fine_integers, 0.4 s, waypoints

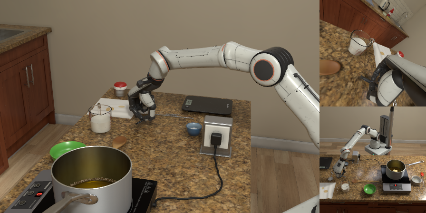R 814 220 29, -10 -10 -99, 97 21 -12, 0, tips 24 50 155, 26 76 157, 9 61 103, -14 58 91, -30 56 83. Camera -383 919 696, 77 -50 -40, -54 -84 2
81379,21989,2949,-19438,-24344,2273,0,2439,5022,15472,2635,7602,15664,871,6124,10297,-1392,5762,9140,-2998,5554,8262

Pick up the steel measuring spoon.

81261,21838,3309,-16813,-26120,2084,50,2398,5042,15464,2637,7500,15616,840,6159,10354,-1396,5765,9194,-2995,5553,8373
